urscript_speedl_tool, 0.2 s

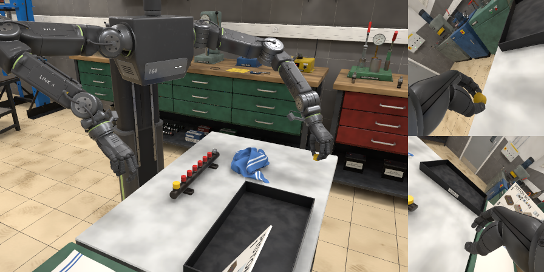R -210 427 727, -1 100 0, 85 1 -53, 31, tips 13 18 105, 20 61 105, 5 61 106, -8 34 55, -18 33 50. L 416 514 1021, 1 100 0, -42 0 91, 17, tips 12 -25 105, 20 -55 106, 5 -55 105, -9 -34 51, -17 -33 46. Base. Camera 603, 0 40 92, 100 -1 0

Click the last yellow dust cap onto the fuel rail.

speedl(in_tool([0.000, 0.000, 0.000, 0.00, 0.00, 0.00]), a=5) # right
rq_move(158) # right
set_thumb([0.000, 0.000, 0.000]) # right
set_index([0.000, 0.000, 0.000]) # right
set_middle([0.000, 0.000, 0.000]) # right
set_ring([0.000, 0.000, 0.000]) # right
set_little([0.000, 0.000, 0.000]) # right
speedl(in_tool([0.106, 0.091, -0.044, 0.01, -0.01, 0.58]), a=5) # left
rq_move(249) # left
set_thumb([0.000, 0.000, 0.000]) # left
set_index([0.000, 0.000, 0.000]) # left
set_middle([0.000, 0.000, 0.000]) # left
set_ring([0.000, 0.000, 0.000]) # left
set_little([0.000, 0.000, 0.000]) # left
set_base([0.000, 0.000, 0.00])
